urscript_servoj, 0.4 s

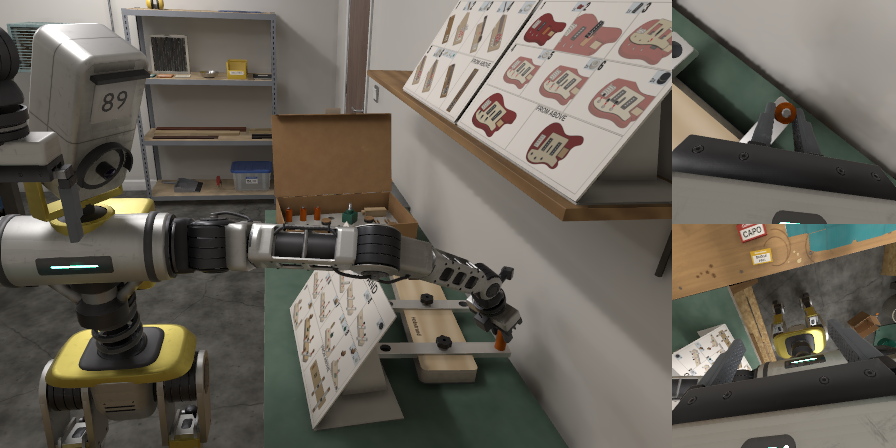R joints 157 6 -104 76 -25 102 -111, 278 21 512, 0 0 -100, 0 -100 0, 110. L joints 110 69 114 52 -130 -31 8, 15 856 94, -23 48 -85, 90 43 0, 24. Torso joints 476. Base. Camera 853 322 783, -90 14 -42, 14 99 4
servoj([2.7326, 0.1083, -1.8094, 1.3346, -0.4329, 1.7876, -1.9297]) # right
rq_move(0) # right
servoj([1.9220, 1.1996, 1.9951, 0.9127, -2.2751, -0.5341, 0.1462]) # left
rq_move(200) # left
set_torso([0.476])
set_base([0.000, 0.000, 0.0000])

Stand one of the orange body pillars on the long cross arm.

servoj([1.9241, 1.1987, 1.9929, 0.9150, -2.2733, -0.5331, 0.1443]) # left
rq_move(165) # left
set_base([0.000, 0.000, -0.0001])
